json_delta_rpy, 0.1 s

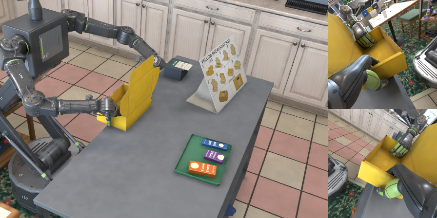R 509 -102 839, -18 7 -98, 3 100 6, 13, tips 15 32 125, 21 56 126, 4 64 125, -12 56 122, -28 58 109. L 517 137 839, -20 -6 -98, 3 100 -6, 21, tips 15 -31 124, 21 -62 125, 4 -72 125, -12 -65 122, -28 -61 110. Base. Camera 1255 -1318 1946, -30 76 -58, 90 42 8

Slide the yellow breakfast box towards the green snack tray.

{"right": {"position": {"x": 6.3, "y": -0.4, "z": -0.6}, "rotation": {"roll": -0.2, "pitch": -0.8, "yaw": 0.1}, "grip": 0.09, "index": {"index_x": 0.1, "index_y": 3.7, "index_z": -0.7}, "middle": {"middle_x": 0.0, "middle_y": -1.4, "middle_z": -0.7}, "ring": {"ring_x": 0.0, "ring_y": -1.5, "ring_z": 0.0}}, "left": {"position": {"x": 5.7, "y": 0.4, "z": -0.2}, "rotation": {"roll": -0.1, "pitch": -0.9, "yaw": 0.1}, "grip": 0.16, "thumb": {"thumb_x": 0.0, "thumb_y": -1.1, "thumb_z": 0.0}, "index": {"index_x": 0.0, "index_y": 1.2, "index_z": 0.0}, "ring": {"ring_x": 0.2, "ring_y": 2.3, "ring_z": 0.0}, "little": {"little_x": -0.2, "little_y": 1.8, "little_z": 0.0}}}
